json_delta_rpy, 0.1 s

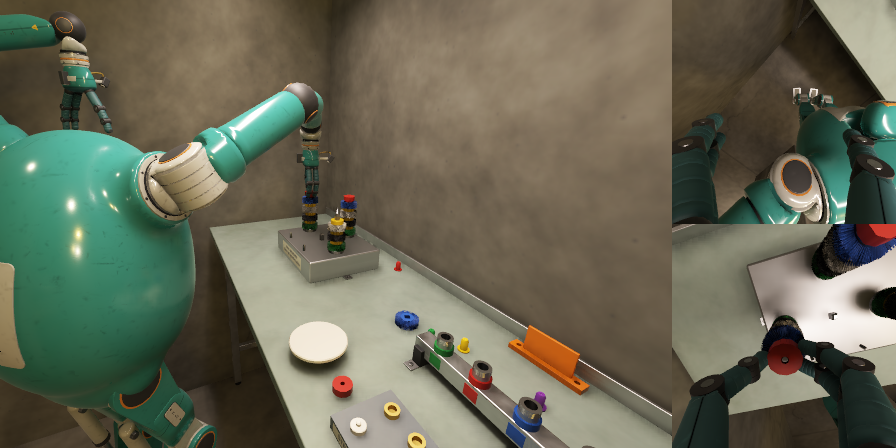R 589 -215 217, 1 0 -100, -80 -60 -1, 29, tips 0 -24 145, 12 23 147, -12 22 146. L 189 266 427, 0 0 -100, 0 -100 0, 126, tips 0 75 145, 12 -74 147, -12 -74 147. Base. Camera -442 -690 489, 89 32 -33, 35 -94 3

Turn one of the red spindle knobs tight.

{"right": {"position": {"x": -0.1, "y": 0.0, "z": 1.5}, "rotation": {"roll": 0.0, "pitch": 0.0, "yaw": 1.9}, "grip": 0.26, "thumb": {"thumb_x": 0.0, "thumb_y": -1.7, "thumb_z": 0.2}, "index": {"index_x": 0.0, "index_y": 2.5, "index_z": 0.3}, "middle": {"middle_x": 0.0, "middle_y": 2.5, "middle_z": 0.2}}}
